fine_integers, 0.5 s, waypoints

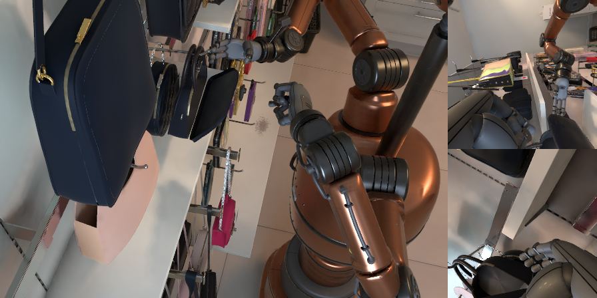R 410 -3 1129, 11 91 41, 99 -12 1, 68, tips 13 -1 104, 18 80 105, 3 80 105, -10 80 102. L 298 198 1225, 72 -35 -60, 17 92 -34, 0, tips 18 -37 68, 15 -39 104, 5 -37 62, -9 -34 55. Camera 301 874 2023, 7 -57 -82, -98 -17 3
41050,-337,112900,-9582,-8611,-14868,6832,1314,-119,10432,1788,7961,10498,347,7986,10549,-1033,8003,10190,29769,19830,122452,158,22599,-4917,0,1780,-3696,6781,1476,-3867,10405,536,-3696,6211,-873,-3418,5502

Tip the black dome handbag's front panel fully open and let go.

41084,-365,112888,-9579,-8599,-14875,6843,1333,-180,10408,1759,8004,10506,353,8014,10536,-990,7985,10214,29782,19697,122518,157,22601,-4919,0,1779,-3725,6795,1483,-3944,10497,521,-3647,6280,-876,-3426,5503
